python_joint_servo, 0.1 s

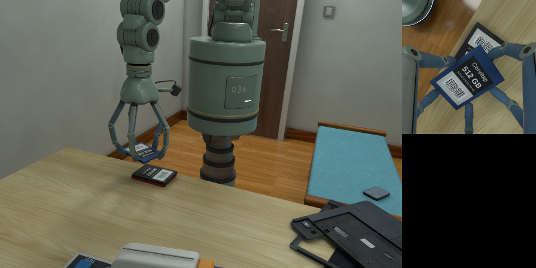R joints 28 22 20 15 -21 17 15, 359 -421 74, 0 -1 -100, 41 -91 1, 75, tips 0 -44 192, 54 -18 192, 25 35 191, -26 35 191, -55 -18 192. Torso joints 181. Camera 1104 -582 429, -85 38 -37, 39 92 4
arm.servo_j([0.481, 0.377, 0.352, 0.263, -0.369, 0.297, 0.254])
arm.gripper.move(0.075)
arm.move_thumb(0.000, -0.044, 0.192)
arm.move_index(0.054, -0.018, 0.192)
arm.move_middle(0.025, 0.035, 0.191)
arm.move_ring(-0.026, 0.035, 0.191)
arm.move_little(-0.055, -0.018, 0.192)
torso.move(0.181)

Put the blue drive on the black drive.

arm.servo_j([0.482, 0.377, 0.323, 0.271, -0.343, 0.293, 0.066])
arm.gripper.move(0.060)
arm.move_thumb(0.000, -0.039, 0.191)
arm.move_index(0.048, -0.018, 0.191)
arm.move_middle(0.023, 0.030, 0.190)
arm.move_ring(-0.024, 0.033, 0.190)
arm.move_little(-0.049, -0.018, 0.191)
